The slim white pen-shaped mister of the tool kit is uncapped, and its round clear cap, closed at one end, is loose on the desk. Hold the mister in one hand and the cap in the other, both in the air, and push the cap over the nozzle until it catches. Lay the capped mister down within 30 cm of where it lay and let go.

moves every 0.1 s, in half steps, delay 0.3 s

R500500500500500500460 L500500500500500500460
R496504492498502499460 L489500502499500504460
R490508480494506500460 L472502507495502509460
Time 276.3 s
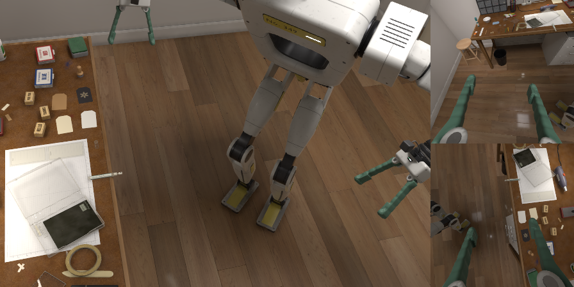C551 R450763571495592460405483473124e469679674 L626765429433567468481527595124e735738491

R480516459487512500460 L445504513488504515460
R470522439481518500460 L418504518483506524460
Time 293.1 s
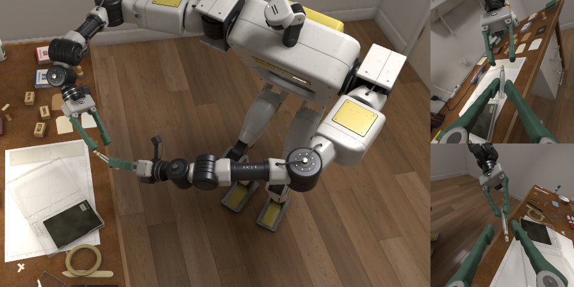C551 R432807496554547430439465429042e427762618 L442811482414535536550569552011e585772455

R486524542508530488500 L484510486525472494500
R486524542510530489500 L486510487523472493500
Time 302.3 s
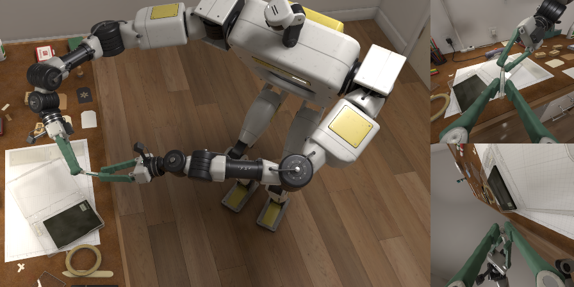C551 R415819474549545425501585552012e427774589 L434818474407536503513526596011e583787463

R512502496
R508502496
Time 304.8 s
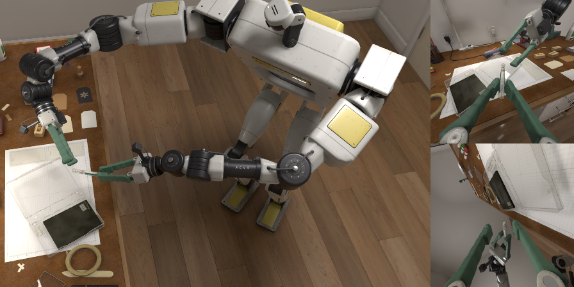C551 R409814482550545426501586552050e426768590 L433818475407536504514523596011e581788465

R490492516e498486499 L497548520515502493500
Re499494497 L499550510508502496500
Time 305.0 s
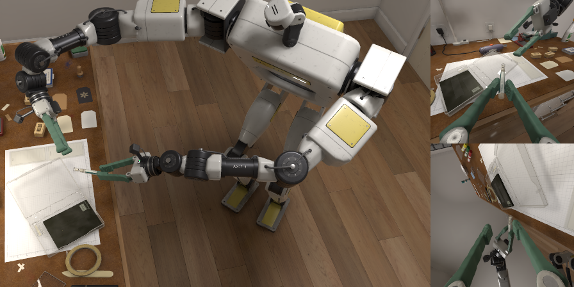C551 R403809491550544425501586552050e425762593 L432823479409539509516513598011e579788467

L499542502
L499532502
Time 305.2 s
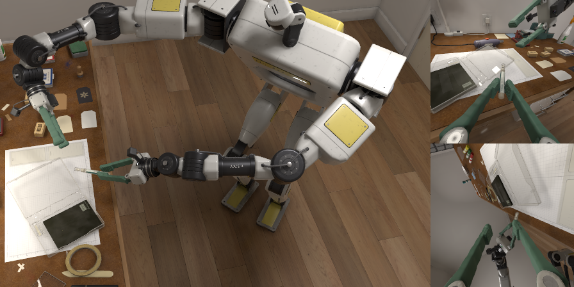C551 R401807494550544425501586552050e425759594 L431827483410542515518504598011e577789471

R500500500 L500520500
L500508500
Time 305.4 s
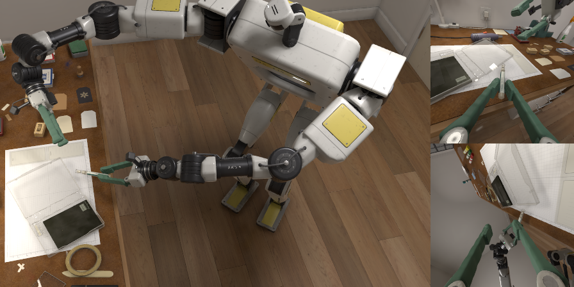C551 R400807495550544426501586552050e425759594 L431833484411543517518500598011e576791473

L501504498
hold
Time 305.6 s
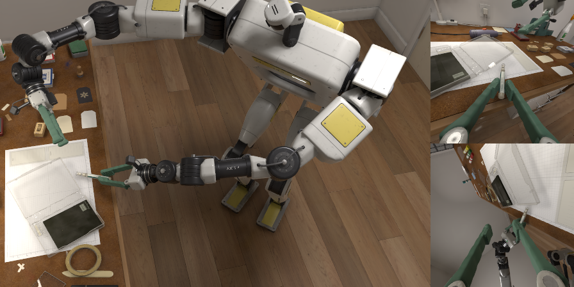C551 R400807495550545426501586552050e425759594 L431837484411543517519500598011e575792475

L500500500
hold
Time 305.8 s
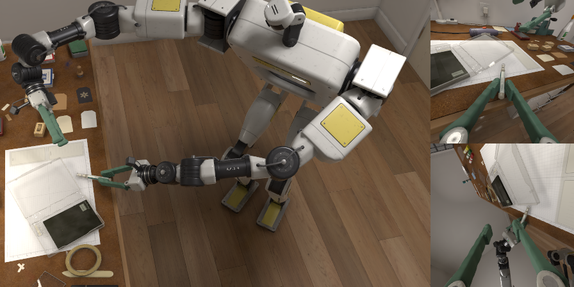C551 R400806495550545426501586552050e425758594 L431838484411543517519500598011e575792475

hold
L500502500
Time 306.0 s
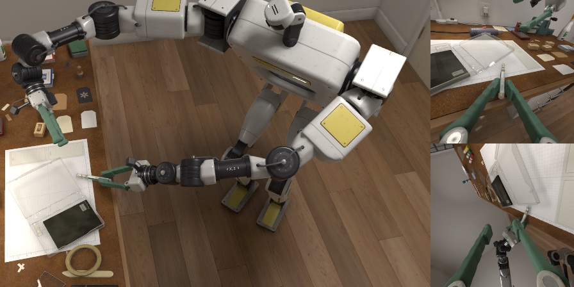C551 R400806495550545426501586552050e425758594 L431838484411543517519500598011e575792475

L502502501500500500510
L502502501500500500508
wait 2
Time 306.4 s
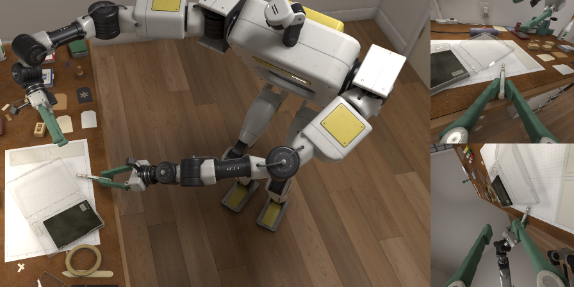C551 R400806495550545426501586552050e425758594 L431838484411543517519500598011e575792475

hold
L500494500
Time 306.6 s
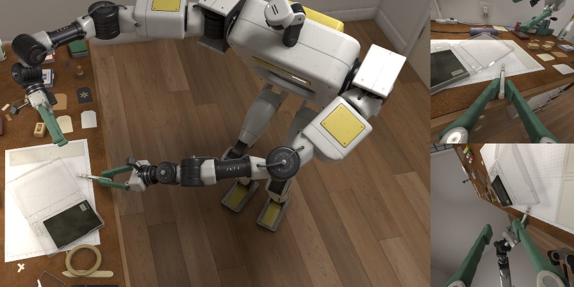C551 R400806495550545426501586552050e425758594 L431838484411543517519500598012e575793475

L500488500500500500540
L507474498
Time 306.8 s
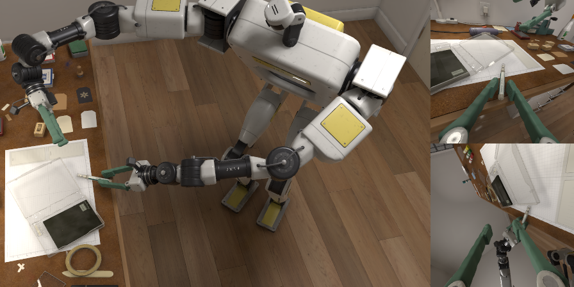C551 R400806495550545426501586552050e425758594 L431838484411543517519500598019e575793475

L516458497
L530444493
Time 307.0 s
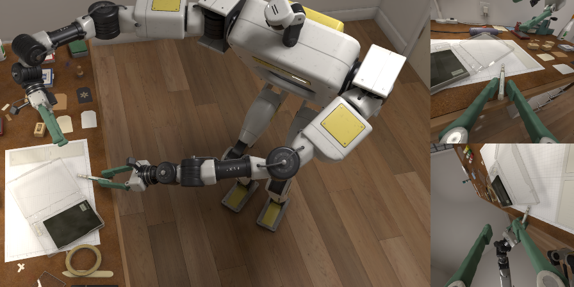C551 R400807495550545426501586552050e425758594 L431838484411543517519500598019e575792475

L543436492
L548434491
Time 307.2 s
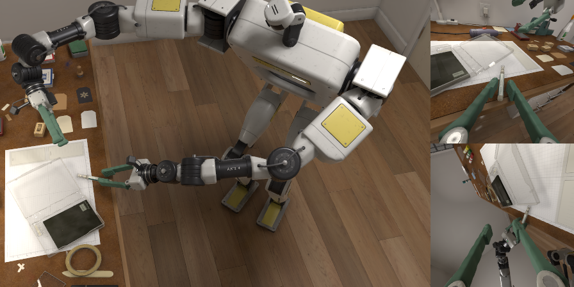C551 R400807495550545426501586552050e425758594 L432837484411543517518500598020e576792473

L545436492
L534452495
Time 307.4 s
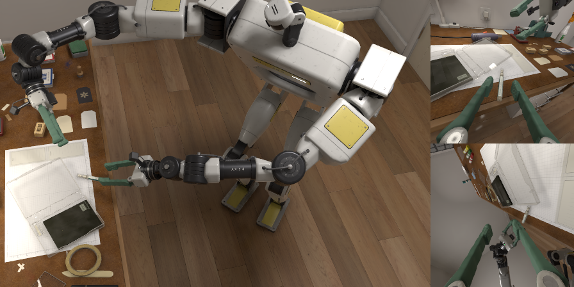C551 R400807495550544426501586552050e425758594 L435829483411543516518500598051e580791468

L520470496
L509486499
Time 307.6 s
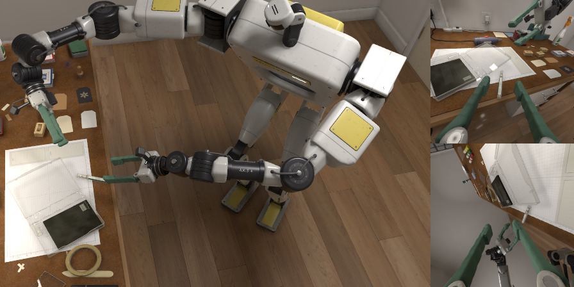C551 R400806495550544426501586552050e425758594 L440822482411543516518500598059e585790462

L503496499
hold
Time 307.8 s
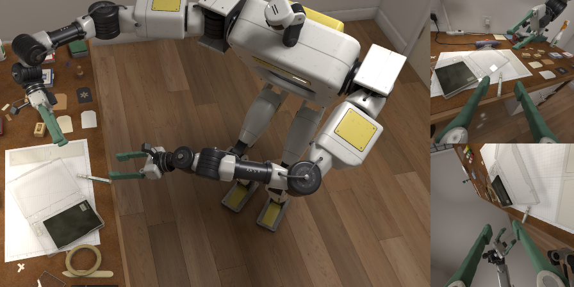C551 R400806495550544426501586552050e425758594 L445816482411543516518500598059e589789458

hold
hold
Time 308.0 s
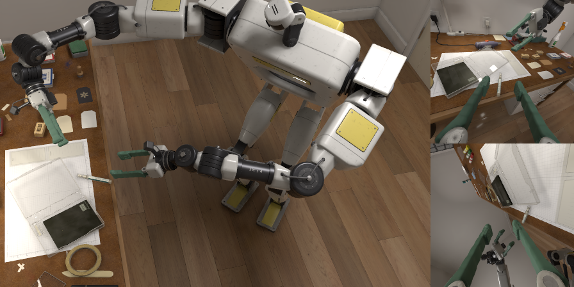C551 R400806495550545426501586552050e425758594 L446814482411543516518500598059e590788457

hold
hold
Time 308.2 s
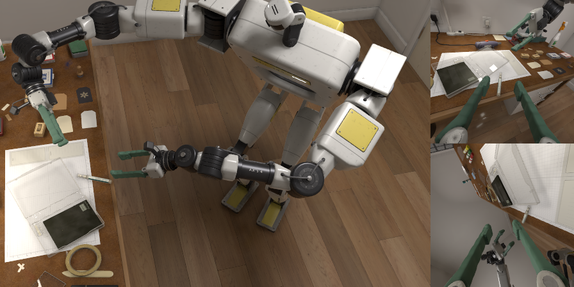C551 R400807495550545426501586552050e425758594 L446814481411543517518500598059e590788457

hold
hold
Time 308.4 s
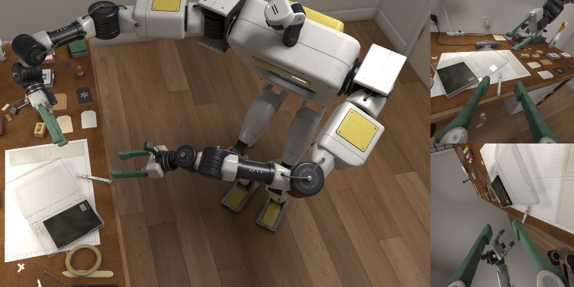C551 R400806495550545426501586552050e425758594 L446814481411543517518500598059e590788457

hold
hold
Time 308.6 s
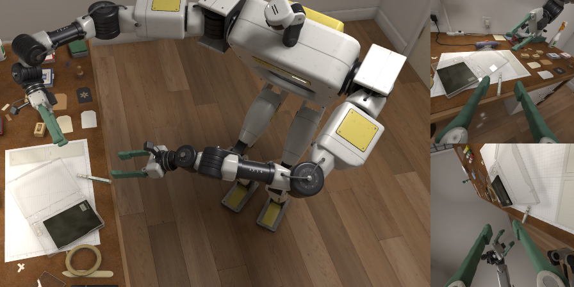C551 R400806495550545426501586552050e425758594 L446814481411543517518500598059e590788457

hold
hold
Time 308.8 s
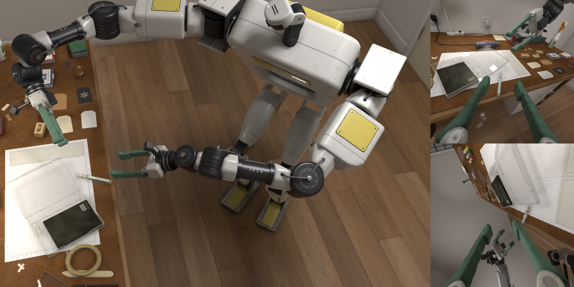C551 R400806495550545426501586552050e425758594 L446814481411543517518500598059e590788457

done
